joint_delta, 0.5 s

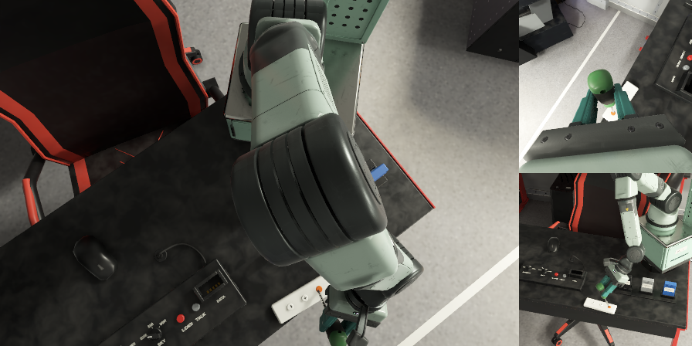R joints -4 45 35 124 -111 49 -49, 461 149 166, 59 -14 -79, -11 -99 10, 33. Camera 323 -24 906, -18 -2 -98, -16 99 0

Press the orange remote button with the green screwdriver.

R503484504504515494489468
